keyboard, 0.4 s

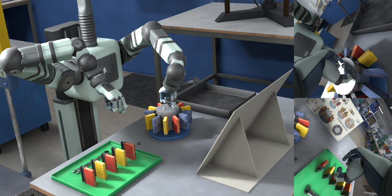R -163 603 1398, 2 100 0, 77 -2 -64, 13, tips 14 21 90, 14 58 91, 5 36 62, -8 34 55. L 31 682 1598, 0 100 1, 40 1 -91, 13, tips 14 -22 90, 15 -57 91, 5 -37 63, -8 -34 56. Base. Camera 784, -3 37 93, 100 9 0

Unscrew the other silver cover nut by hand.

L> a1 r1 s1 q3 x6 thumb 0 -5 0 index 0 4 0
